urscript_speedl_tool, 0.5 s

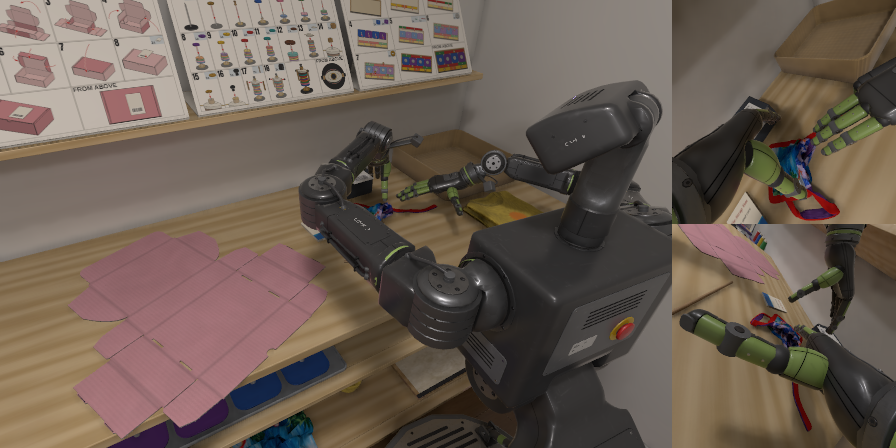R 294 668 1042, -23 97 4, -97 -24 11, 96, tips 123 7 35, 26 141 100, 4 149 106, -16 137 105, -24 37 55. L 151 602 1063, 14 99 -3, -2 -3 -100, 96, tips 15 10 124, 22 -117 119, 4 -123 122, -16 -134 108, -36 -120 89. Base. Camera 1466, 1 57 82, 100 -2 0

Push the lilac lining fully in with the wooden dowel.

speedl(in_tool([0.025, -0.040, -0.082, 0.17, -0.04, 0.32]), a=5) # right
rq_move(0) # right
set_thumb([0.000, 0.000, 0.000]) # right
set_index([0.000, 0.000, 0.000]) # right
set_middle([0.000, 0.000, 0.000]) # right
set_ring([0.000, 0.000, 0.000]) # right
set_little([0.000, 0.000, 0.000]) # right
speedl(in_tool([0.000, 0.000, 0.000, 0.00, 0.00, 0.00]), a=5) # left
rq_move(1) # left
set_thumb([0.000, 0.000, 0.000]) # left
set_index([0.000, 0.000, 0.000]) # left
set_middle([0.000, 0.000, 0.000]) # left
set_ring([0.000, 0.000, 0.000]) # left
set_little([0.000, 0.000, 0.000]) # left
set_base([0.000, 0.000, 0.000])
